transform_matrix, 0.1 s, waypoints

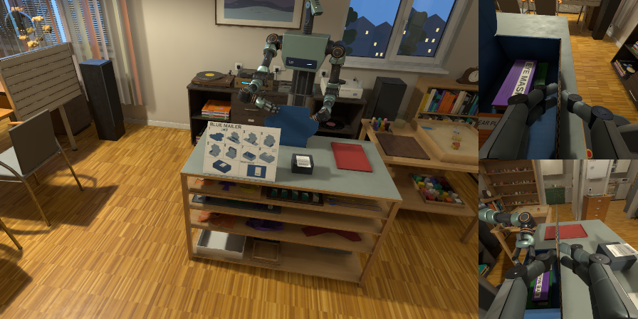R 585 -33 1064, -20 93 -31, 98 21 -1, 2, tips 0 -9 146, 12 9 147, -12 11 146. L 400 63 861, 18 -81 -56, -98 -22 0, 2, tips 0 11 145, 12 -8 147, -12 -8 147. Base. Camera 2255 356 1754, -79 -30 -54, -38 93 3
right matrix: -0.052 0.978 -0.200 0.585 0.304 0.206 0.930 -0.033 0.951 -0.012 -0.308 1.064; gripper: 0.002; thumb: 0.000 -0.009 0.146; index: 0.012 0.009 0.147; middle: -0.012 0.011 0.146
left matrix: 0.123 -0.977 0.177 0.400 -0.547 -0.215 -0.809 0.063 0.828 0.002 -0.561 0.861; gripper: 0.002; thumb: 0.000 0.011 0.145; index: 0.012 -0.008 0.147; middle: -0.012 -0.008 0.147
base: 0.000 0.000 0.000

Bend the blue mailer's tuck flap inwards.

right matrix: -0.123 0.976 -0.177 0.585 0.286 0.206 0.936 -0.033 0.950 0.065 -0.305 1.064; gripper: 0.001; thumb: 0.000 -0.009 0.145; index: 0.012 0.008 0.146; middle: -0.012 0.006 0.146
left matrix: 0.122 -0.979 0.165 0.400 -0.553 -0.205 -0.807 0.063 0.824 0.007 -0.567 0.857; gripper: 0.000; thumb: 0.000 0.005 0.143; index: 0.012 -0.004 0.145; middle: -0.012 -0.005 0.145
